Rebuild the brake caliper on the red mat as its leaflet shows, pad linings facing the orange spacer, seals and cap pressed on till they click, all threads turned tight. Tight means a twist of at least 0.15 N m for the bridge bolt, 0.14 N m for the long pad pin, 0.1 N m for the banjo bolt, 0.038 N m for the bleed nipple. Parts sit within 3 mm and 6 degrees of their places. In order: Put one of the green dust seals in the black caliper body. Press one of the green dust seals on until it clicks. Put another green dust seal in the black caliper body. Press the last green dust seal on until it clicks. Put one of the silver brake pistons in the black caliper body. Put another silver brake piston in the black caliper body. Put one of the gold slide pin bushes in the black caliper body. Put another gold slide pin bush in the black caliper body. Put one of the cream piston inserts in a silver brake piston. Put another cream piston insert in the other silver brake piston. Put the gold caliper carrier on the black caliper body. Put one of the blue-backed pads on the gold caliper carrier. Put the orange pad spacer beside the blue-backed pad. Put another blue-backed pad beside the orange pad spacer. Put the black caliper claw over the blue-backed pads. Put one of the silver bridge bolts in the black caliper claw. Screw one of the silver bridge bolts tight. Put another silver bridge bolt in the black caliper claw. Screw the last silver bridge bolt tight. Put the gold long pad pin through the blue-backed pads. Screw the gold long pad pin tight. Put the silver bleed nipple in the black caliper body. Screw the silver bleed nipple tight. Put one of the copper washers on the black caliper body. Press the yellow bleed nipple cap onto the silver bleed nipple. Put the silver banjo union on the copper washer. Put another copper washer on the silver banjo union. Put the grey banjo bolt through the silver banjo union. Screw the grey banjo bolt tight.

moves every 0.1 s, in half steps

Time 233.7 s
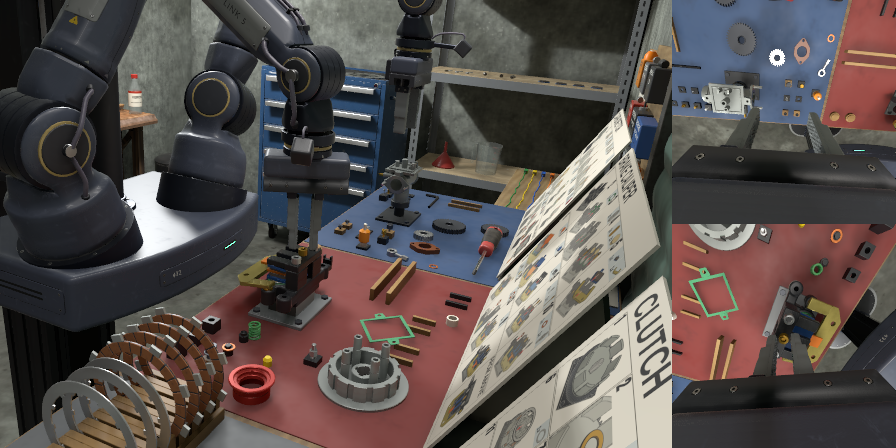C520 R494577440501600500400501495017e437474471 L535549523500600500460500408060e466465551

R497512500502434499490
R497508500500464500500
hold
hold
hold
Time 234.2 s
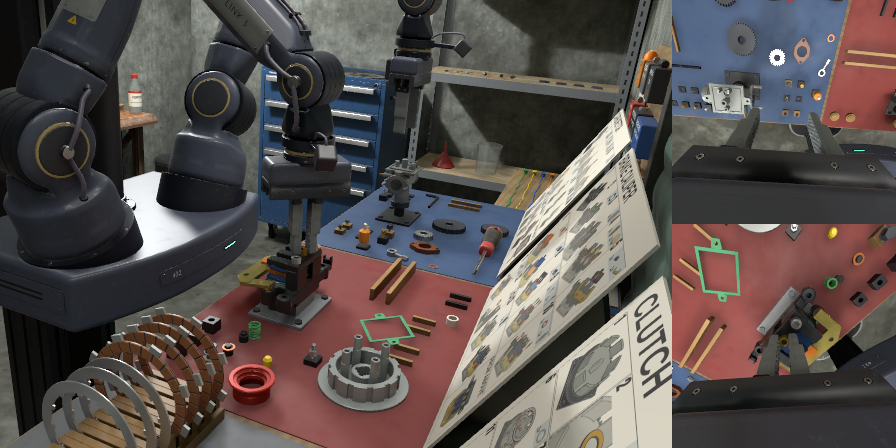C520 R494579440501600500407501464011e438472465 L535549523500600500460500408060e466465551

hold
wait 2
R497500500502548499500
R496500498502596499500
R496500498500616500500e505538567
R497498500500456500500
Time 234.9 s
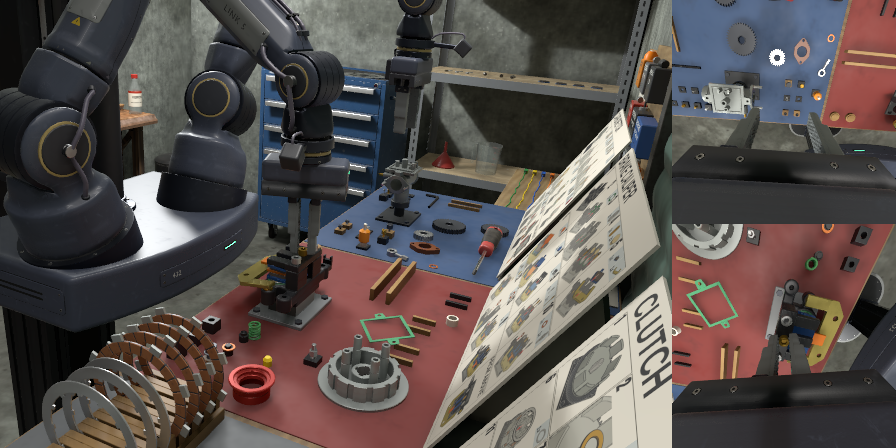C520 R494579440502600500402502519013e438476474 L535549523500600500460500408060e466465551

hold
hold
hold
hold
hold
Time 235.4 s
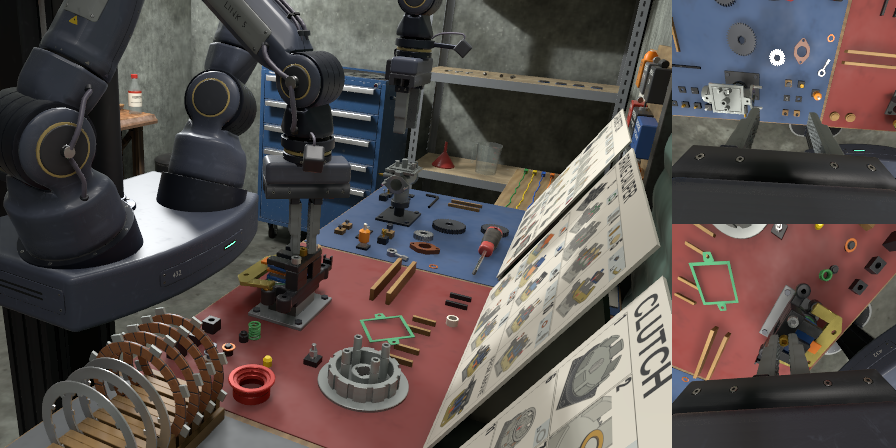C520 R494579440501600501402502479011e438473467 L535549523500600500460500408060e466465551

hold
R497498500500504500500
R497498500500510500500
R497498500500510500500
hold
hold
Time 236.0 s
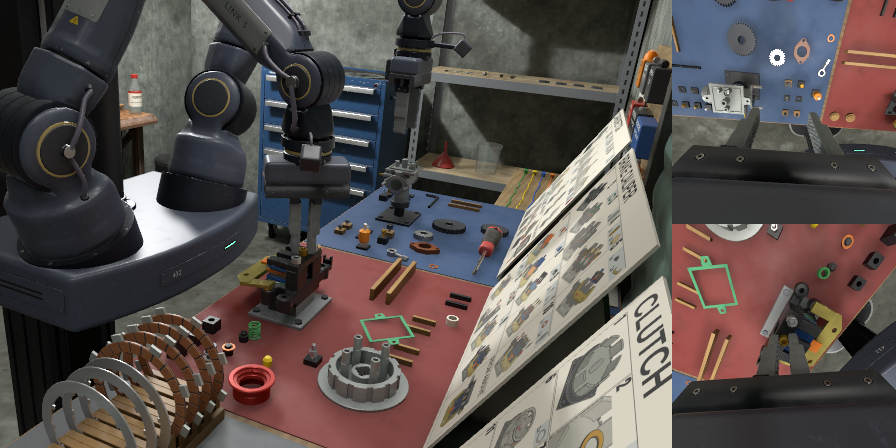C520 R494579440501600501401501483011e438473468 L535549523500600500460500408060e466465551

R497498500499550498500
R499500498499600498500
R498500497502616499500
R498500497502618499500e506544561
R496500498499614498500
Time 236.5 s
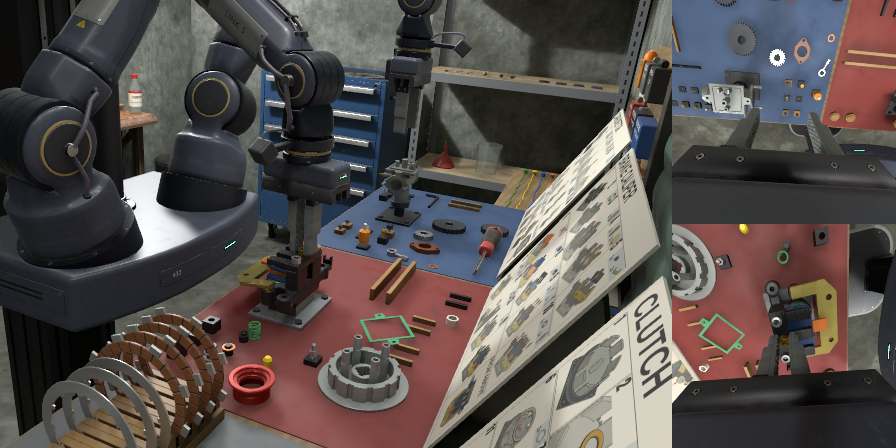C520 R494579440502600500420502560011e439480480 L535549523500600500460500408060e466465551

R497500500497614500500
R497500500499618498500
R497500500502610499500e513550542
R496500498500570500500
R499500498500524500500
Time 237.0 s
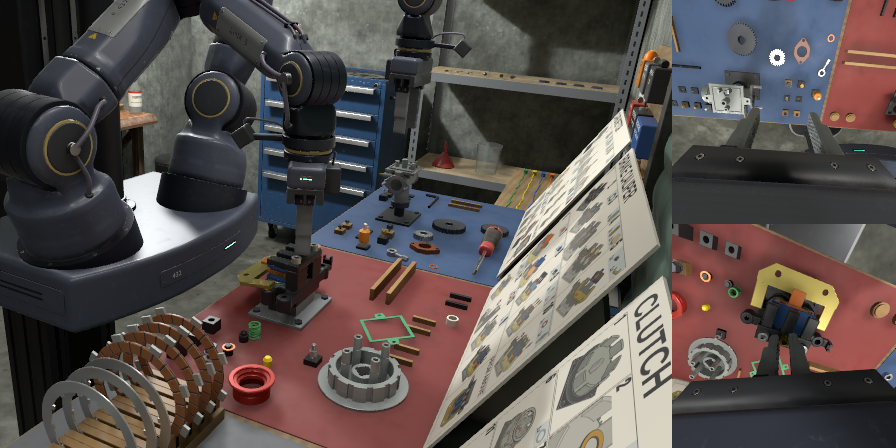C520 R494579440500600498500502600012e441492492 L535549523500600500460500408060e466466551

R499500498499504498500
hold
hold
R499500498500498500510
R499500498500498500505
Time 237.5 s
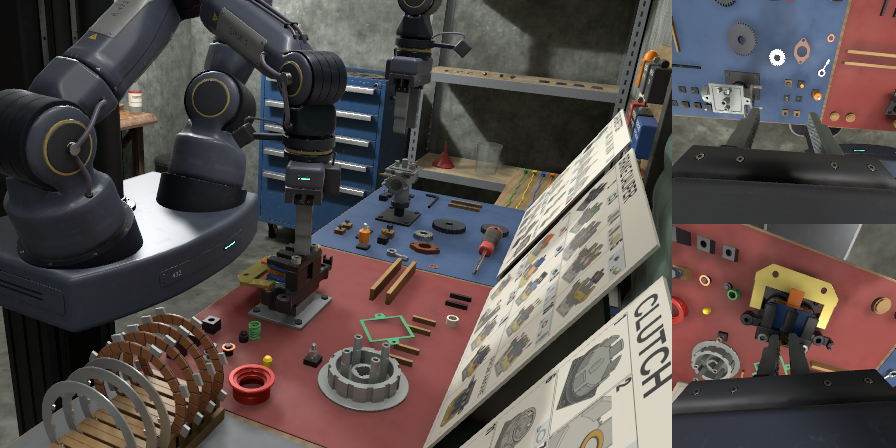C520 R494579440501600498502502600011e441493492 L535549523500600500460500408060e466466551

hold
hold
R496498498
R496488498
R497476500
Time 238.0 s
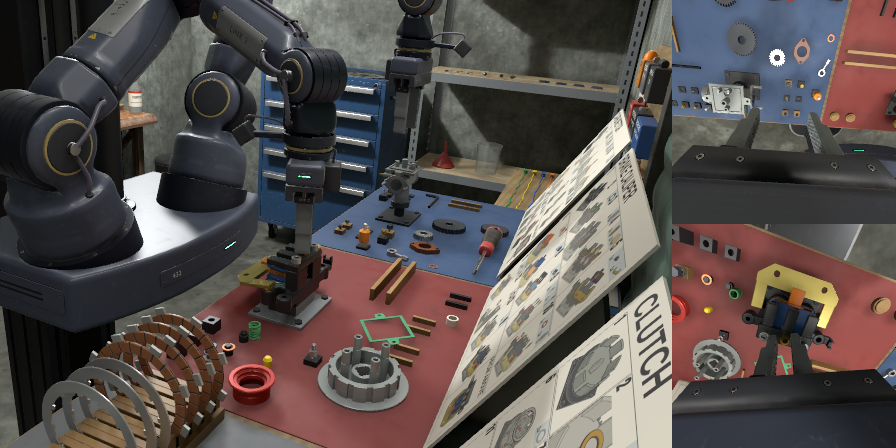C520 R494577440501600498502502600016e440492492 L535549523500600500460500408060e466466551

R497470500
R497474500
R497484500
hold
hold
hold
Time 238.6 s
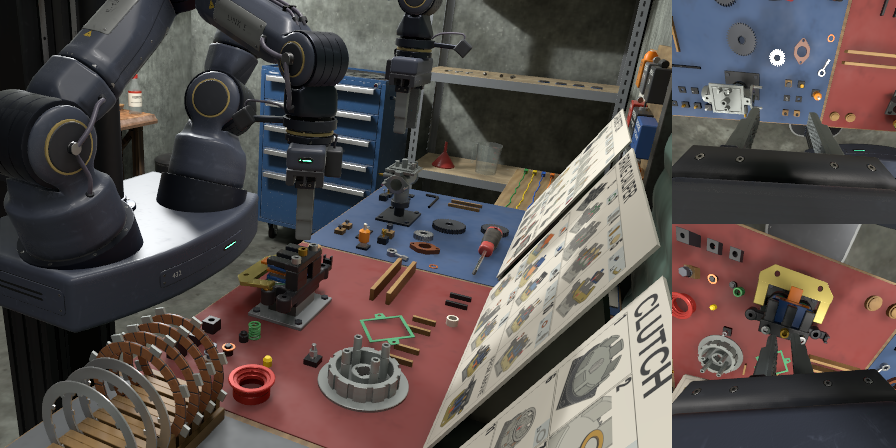C520 R494573440501600498501502600016e438490491 L535549523500600500460500408060e466466551

R500502486500468500500
R504504471500434500500
R505506462500412500500
R506506459500400500500e518458439
R505508458501394502500e520460430
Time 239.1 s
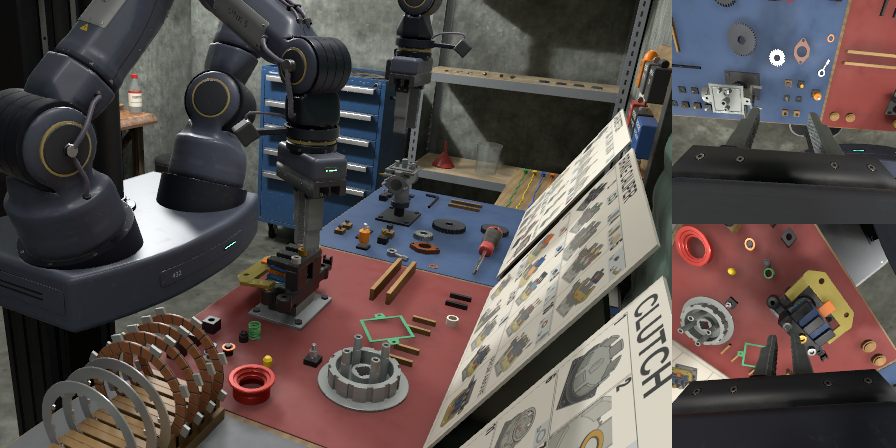C520 R495574434502600498452502588016e442482480 L535549523500600500460500408060e466465551

R506508457501396502500e519462426
R505510455500396500500
R504512456500396500500
R504516456500394500500
R506516457500398500500
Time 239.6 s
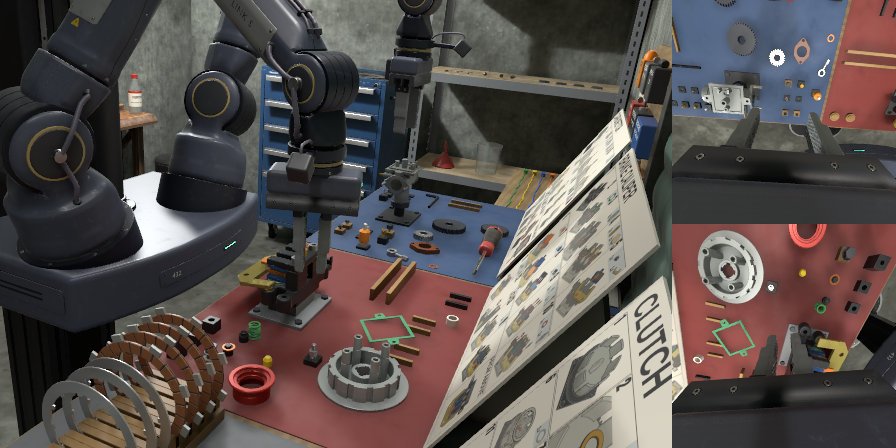C520 R498578421501600500400501499016e446473458 L535549523500600500460500408060e466466551

R506518457498396501500e520490427
R506520457498394501500e520496430
R505526458500394500500e520500427
R505532458500402500500
R503540469500432500500
